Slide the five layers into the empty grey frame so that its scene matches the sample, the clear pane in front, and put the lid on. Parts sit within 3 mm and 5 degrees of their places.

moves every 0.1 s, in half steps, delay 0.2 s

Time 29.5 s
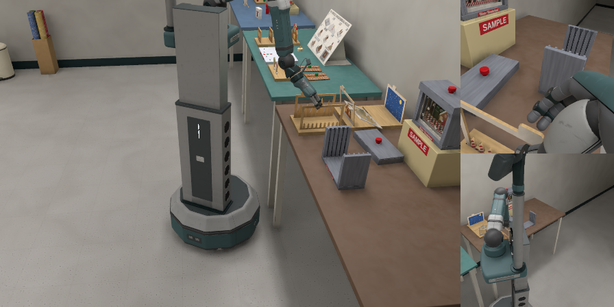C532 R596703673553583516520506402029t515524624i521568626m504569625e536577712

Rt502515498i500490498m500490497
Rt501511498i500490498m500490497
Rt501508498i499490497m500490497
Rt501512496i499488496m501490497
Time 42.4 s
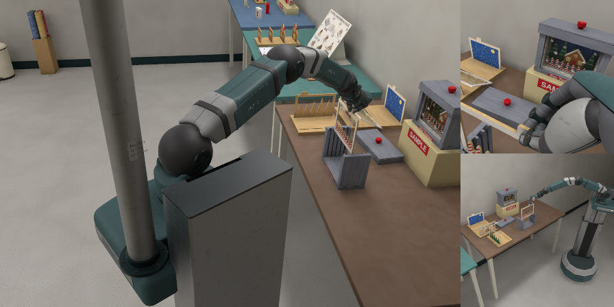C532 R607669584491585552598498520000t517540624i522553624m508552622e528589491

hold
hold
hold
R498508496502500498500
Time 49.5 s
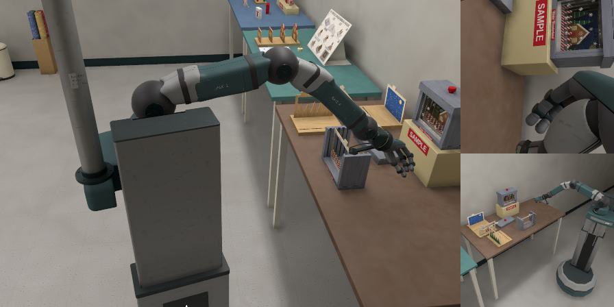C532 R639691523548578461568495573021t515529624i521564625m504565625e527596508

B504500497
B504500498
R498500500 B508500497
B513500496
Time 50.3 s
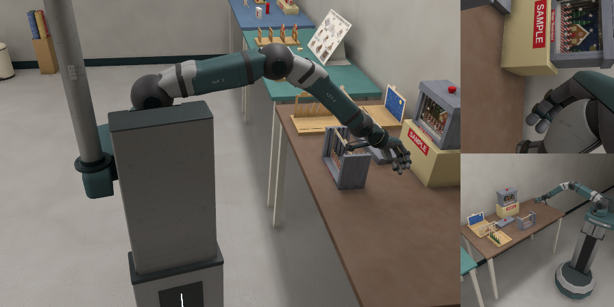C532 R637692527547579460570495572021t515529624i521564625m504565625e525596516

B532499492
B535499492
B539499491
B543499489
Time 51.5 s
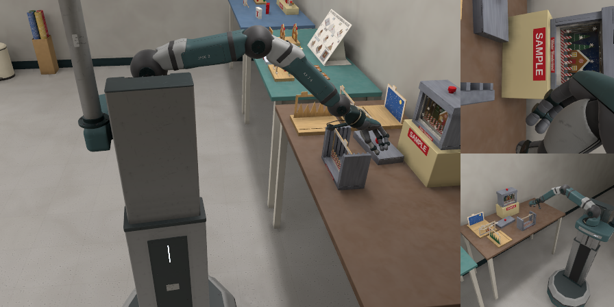C532 R627692561542579455578495563021t515529624i521564625m504565625e515596561

B567499482
B569499481
B571499480
R501500497 B573499479
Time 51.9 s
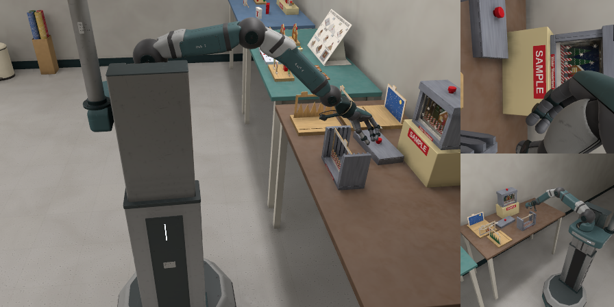C532 R624692576540579452581495559021t515529624i521564625m504565625e512596584

B575499478
B576499477
B577498477
B578498477
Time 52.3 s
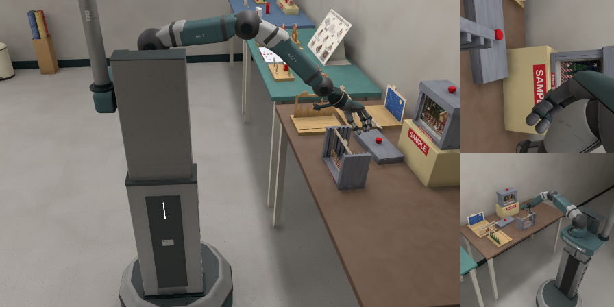C532 R621692597536579450585495553021t515529624i521564625m504565625e510596610

B579498478
B580499478
B579498477
B579498476
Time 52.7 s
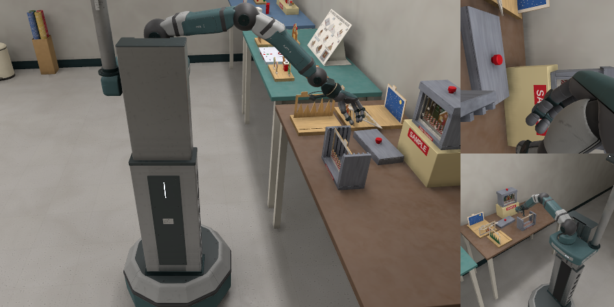C532 R620692615533579448588495548021t515529624i521564625m504565625e510596637

B580498476
B580498478
B579498477
B579498478
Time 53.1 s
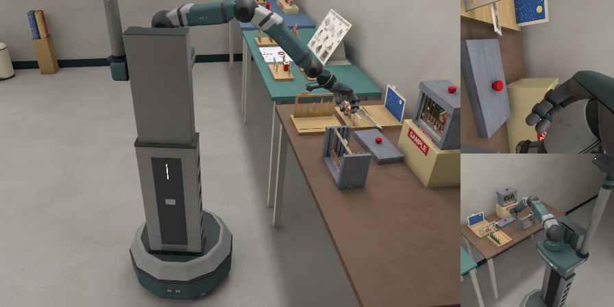C532 R620692635529579445591495542021t515529624i521564625m504565625e511596664

B578499478
B577499479
B575498478
B575498477
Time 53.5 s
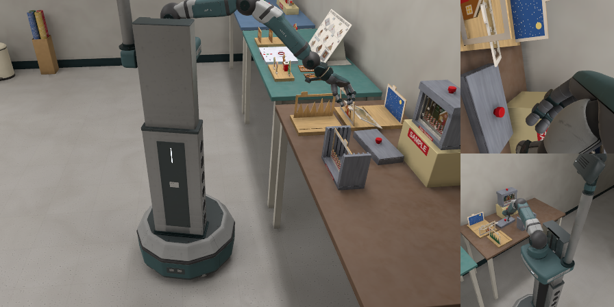C532 R621692655526579444593495536021t515529624i521564625m504565625e515596691

B573498479
B571499481
B569499481
B567499481
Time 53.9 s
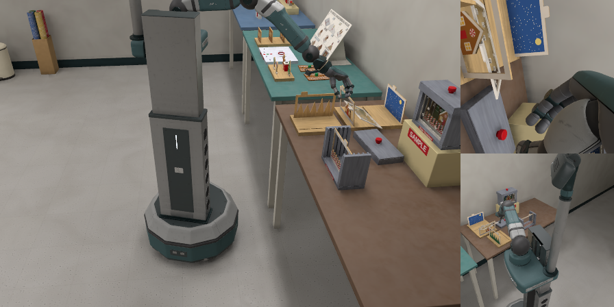C532 R624692673522579442595495530021t515529624i521564625m504565625e520596716

B565499481
R500500500 B562499482
B560499482
B557499483
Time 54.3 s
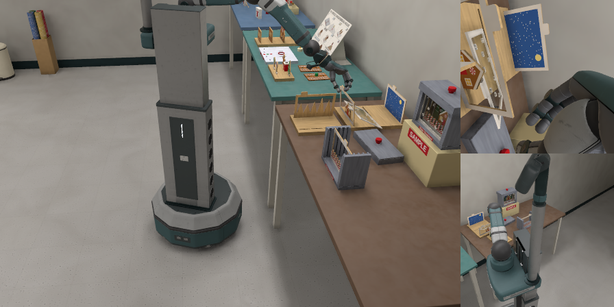C532 R627692689519579441597495525021t515529624i521564625m504565625e525596738

R500500500 B554499484
B551499486
B549499486
B546499488
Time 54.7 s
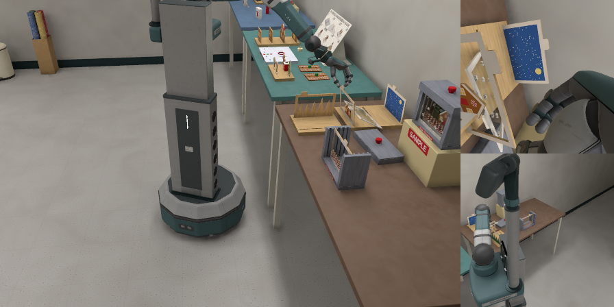C532 R630692703516579440598495520021t515529624i521564625m504565625e531596756

B542499488
B538499490
B535500491
B531500493
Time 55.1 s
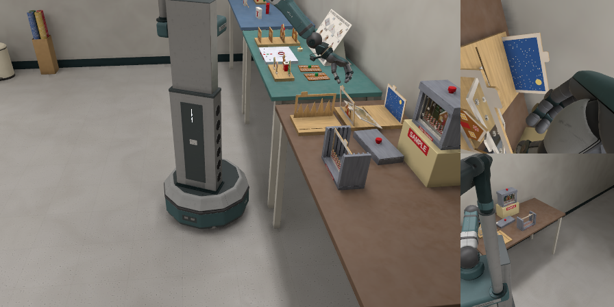C532 R633692714513579440599495516021t515529624i521564625m504565625e536596770

B527500493
B524500493
B520500494
B516500495
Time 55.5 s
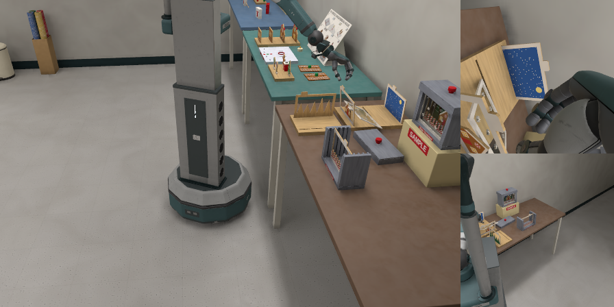C532 R635692720512579439599495514021t515529624i521564625m504565625e540596780

B512500495
B509500496
hold
hold
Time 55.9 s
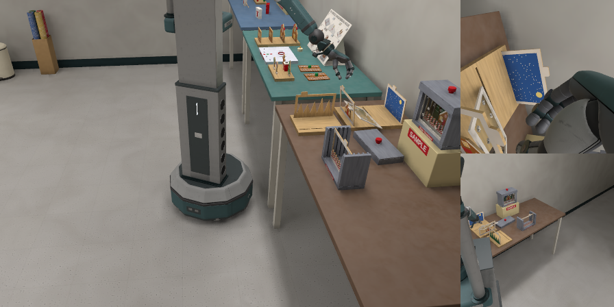C532 R637692724512579439599495513021t515529624i521564625m504565625e542596784

hold
hold
hold
hold
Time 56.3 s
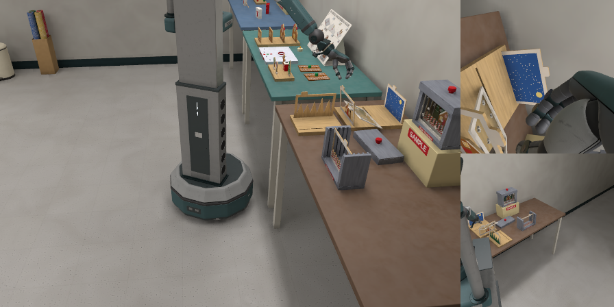C532 R636692723512579439599495513021t515529624i521564625m504565625e542596784

R500508497t500496500i500505500m500504500
R500520493
R501536488500502500500
R502544487i500501500
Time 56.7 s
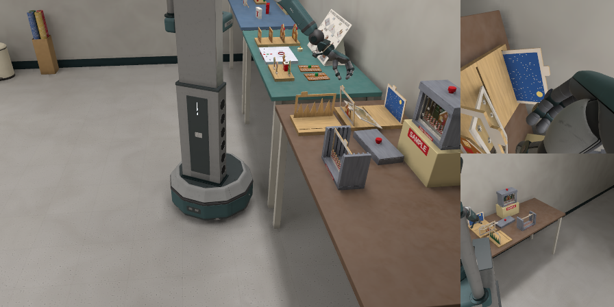C532 R636693723512579439599495513027t515526624i521568625m504568625e542598784

R501544491
R501536498
R500528503
R500522503
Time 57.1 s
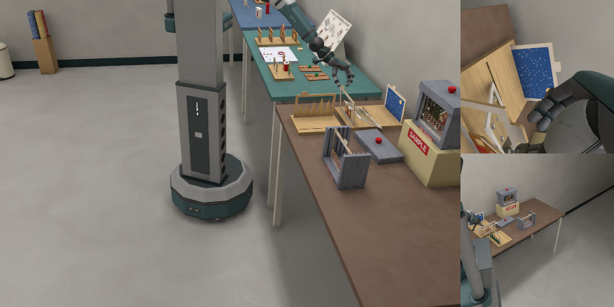C532 R637702721511579439599495512029t515525624i521569625m504569625e543606783

hold
R500504500
hold
hold
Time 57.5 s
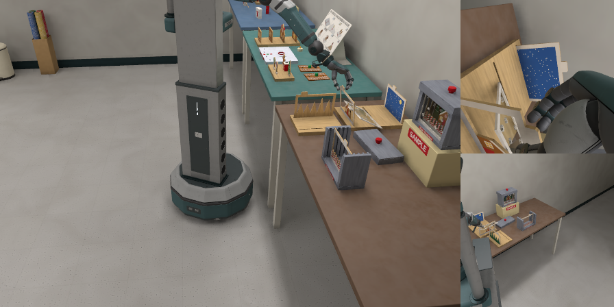C532 R637705721511579439599495512029t515525624i521569625m504569625e543609783

Rt501508500i500493500m500493500
Rt501513499i501491499m500490498
Rt501514499i500491499m500490498
Rt502514498i500490498m500489497
Rt502511498i499490498m500490497
Rt501511497i499490497m500491497
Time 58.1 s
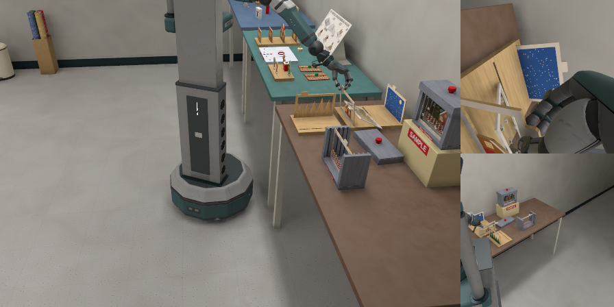C532 R637705721511579439599495512006t516538624i522560625m504559624e543609783

Rt502516495i499489496m501489495
Rt501519493i499487494m501489493
Rt501520492i499487494m501488492
Rt501520492
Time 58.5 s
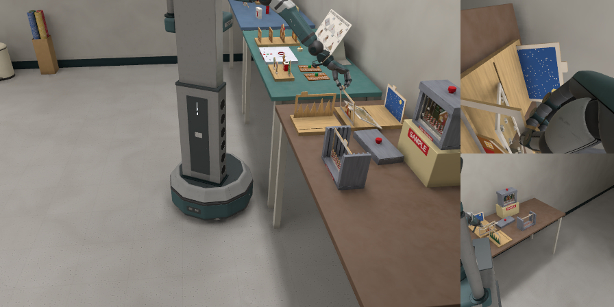C532 R637705721511579439599495512000t517540624i521554624m505553623e543609783

Ri499487494m499488492
hold
R500498500
R497488500
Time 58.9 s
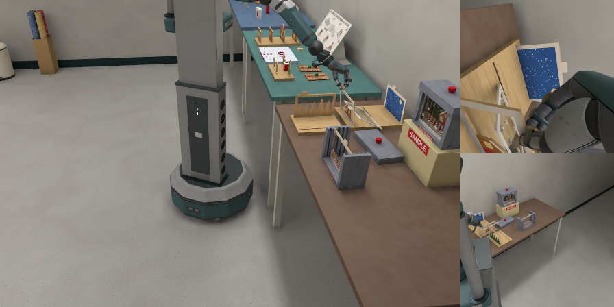C532 R637705721511579439599495512000t517540624i522553624m505552621e543609783

R496476499
R488460499
R480454500500502500500
R474456498
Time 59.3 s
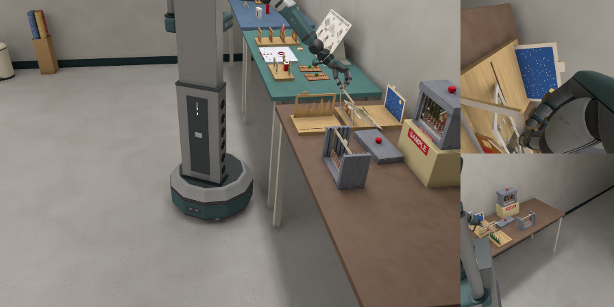C532 R636701721511579439599495512000t517539625i522553623m504551621e542604783

R471462496500502500500
R472460494500502500500i498493497
R478456496500502500500i498488495
R487448498m501491494
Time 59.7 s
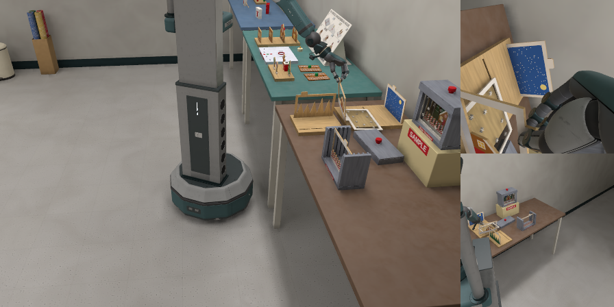C532 R630692721510578439599495510000t518539625i521553624m504549620e540593783

R494436498
R498414499m501491493
R497394498m501490493
R492384487499500504500
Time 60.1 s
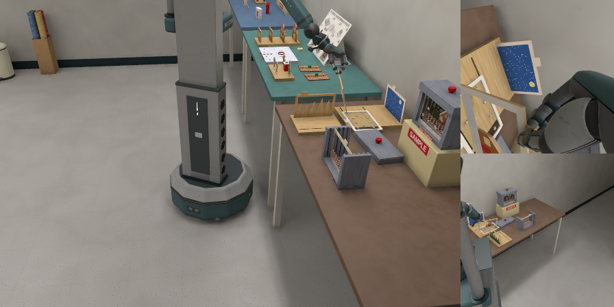C532 R629679721510578439599495510000t519539625i520553624m505549620e536582784

R488392476499498512500
R494428461498494520500
R501468451498492526500
R510494455500490524500
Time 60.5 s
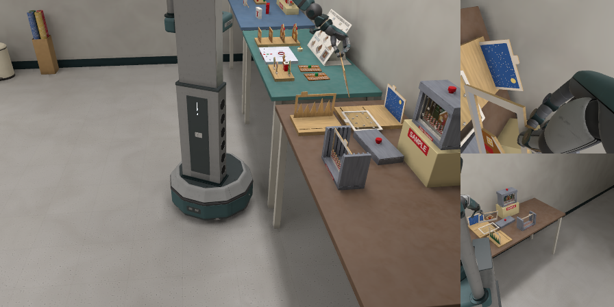C532 R627658716505578438599503512000t519539625i520553624m503547618e531572786

R515500469500492517500
R511500485499496509500
hold
R501498498498500499500
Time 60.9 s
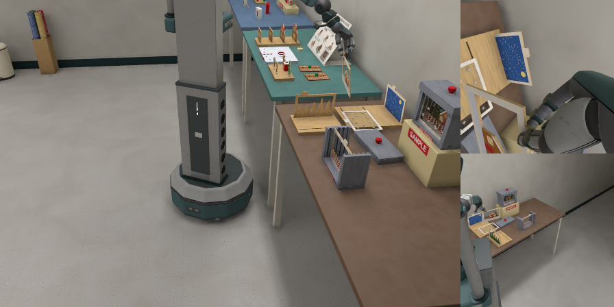C532 R629657710498578438597516517000t519539625i520553624m503547618e534580782

hold
R498500499 B499500501
B494500506
B483500515
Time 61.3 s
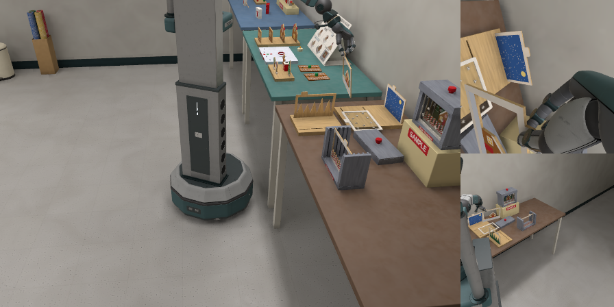C532 R629657709498578437597516517000t519539625i520553624m503547618e534581782

B470499525
R499500494 B458499534
B448498541
R500500500 B440498548
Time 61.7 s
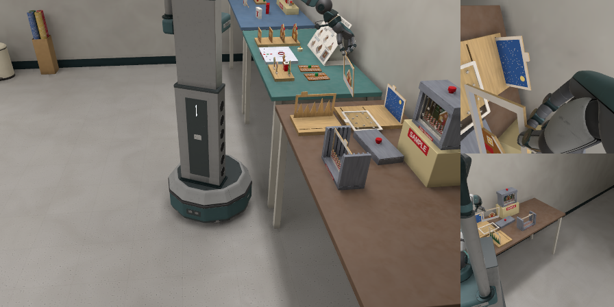C532 R632657710503578437596516523000t519539625i520553624m503547618e532580776

B436497553
R500500500 B434497555
B433497555
B435497552
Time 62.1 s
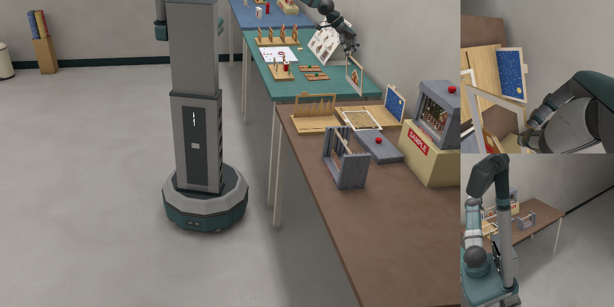C532 R637657712512578439591515537000t519539625i520553624m503547618e529580762

B441497548
B450498541
R501500504 B459498532
R501500502 B471499523
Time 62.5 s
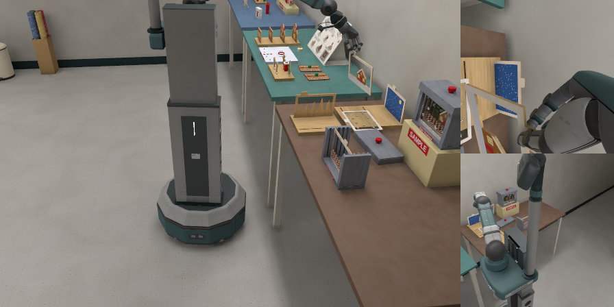C532 R642657713520578441585515550000t519539625i520553624m503547618e527580748

B483499513
R499500498 B492499501
B491500487
B482500469
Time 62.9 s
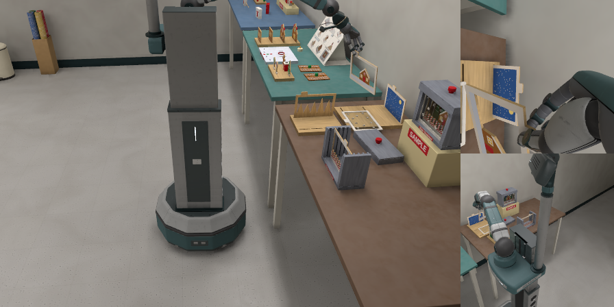C532 R643657712523578442583515553000t519539625i520553624m503547618e527581743

B470501452
R498500487 B460502439
B455502429
B453503427
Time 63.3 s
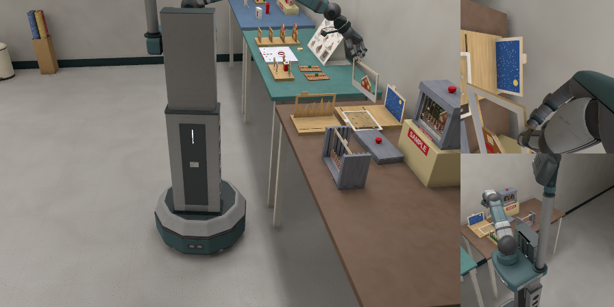C532 R636657671514578439590516541000t519539625i520553624m503547618e526581722

B455503428
B459502435
B467502447
B476501461
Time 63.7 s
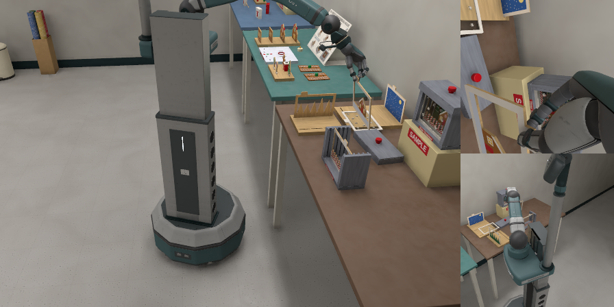C532 R619657624503578438596516525000t519539625i520553624m503547618e519581690

R501498506 B487501479
R502498507
R502498507
hold
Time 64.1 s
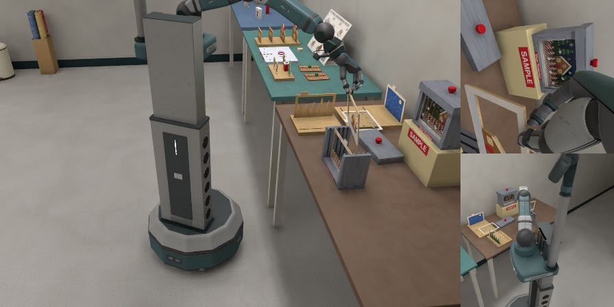C532 R610657605499578438597515517000t519539625i520553624m503547618e514581678

hold
hold
hold
R500500500
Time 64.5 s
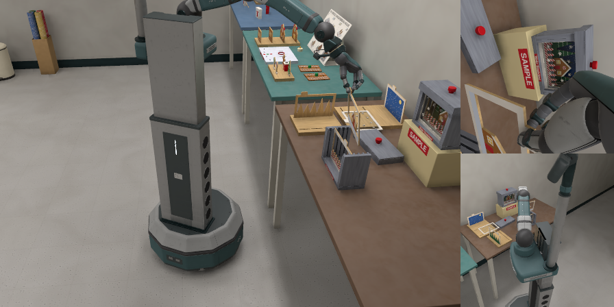C532 R610657606499578437597515518000t519539625i520553624m503547618e515580678

hold
hold
hold
R498504503498494503500
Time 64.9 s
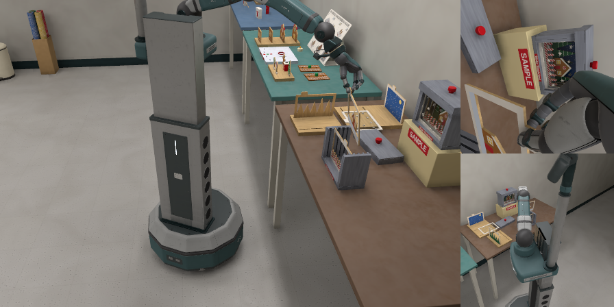C532 R610657606499578437597516518000t519539625i520553624m503547618e515581678

R496510509494488508500
R492520514491480516500
R488528516490476520500
R490530510492484514500
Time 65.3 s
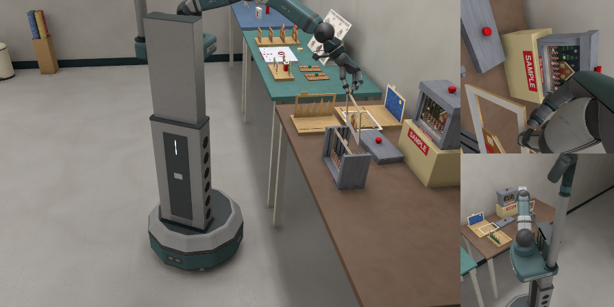C532 R609660608499575434593524526000t519539625i520553624m503547618e515580679

R495528504
R499518502
R500508500
R500500500500500500500
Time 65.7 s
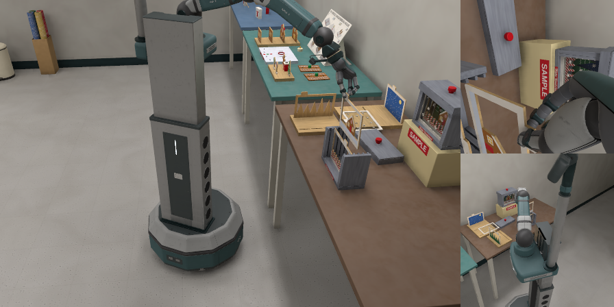C532 R608665609500573432591529530000t519539625i520553624m503547618e516582679

hold
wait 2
R498502499
R498508499
R497510500
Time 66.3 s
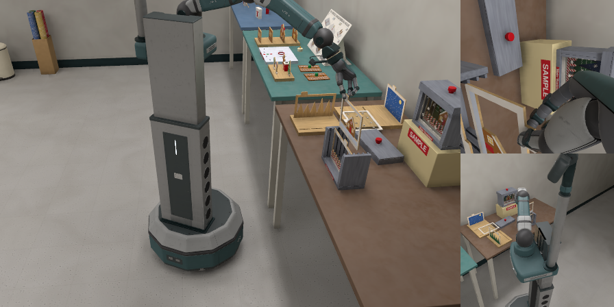C532 R608665609500573432591529530000t519539625i520553624m503547618e516582679

R499510502
R499508502
R499506502
R499508502
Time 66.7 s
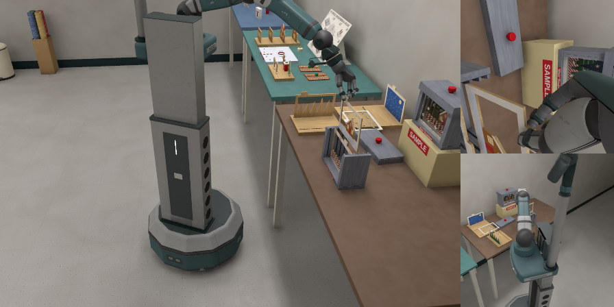C532 R608667609500573432591529530000t519539625i520553624m503547618e516583679

R499512502
R501516498
R505518496502500501500
hold
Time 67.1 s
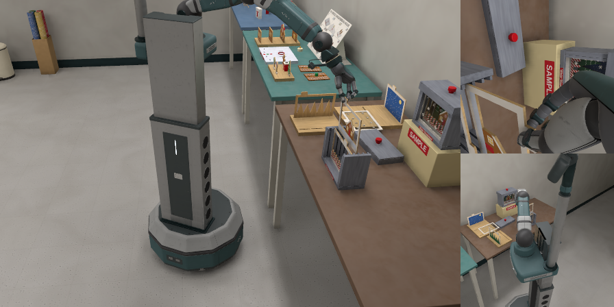C532 R608669609500573432591529530000t519539625i520553624m503547618e516584678

hold
hold
hold
hold
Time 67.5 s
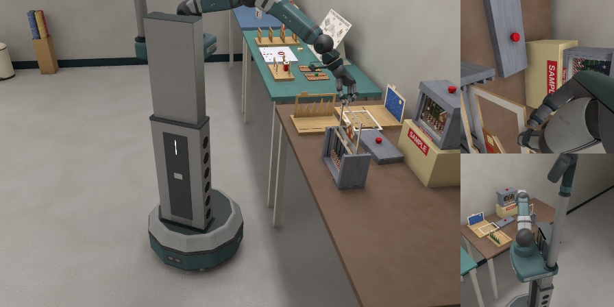C532 R609671609499574432591529530000t519539625i520553624m503547618e517586678

R504508495502500504500
R508514493505502506500
R506524495
R501532498
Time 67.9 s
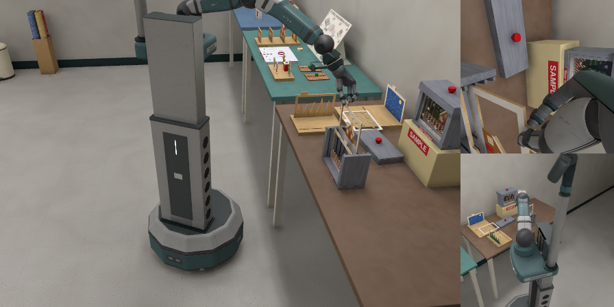C532 R609672608497575434590531531000t519539625i520553624m503547618e518590677

R497542500
R500548500
R500558500
R500562500
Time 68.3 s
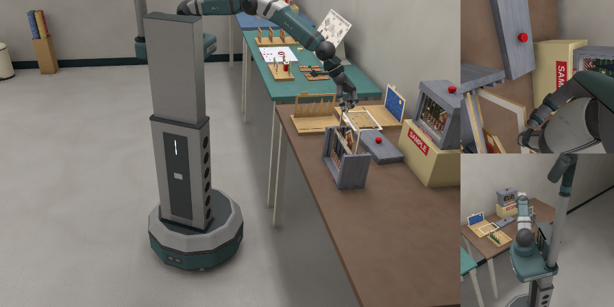C532 R609681608496575434590531530000t519539625i520553624m503547618e519595676

R499564502
R499562502
R500556500
R500550500
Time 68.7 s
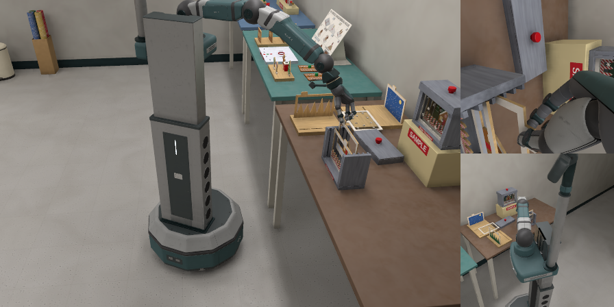C532 R609694608496575434590531530000t519539625i520553624m503547618e521605675

R500536500
R499522502
hold
R500502500
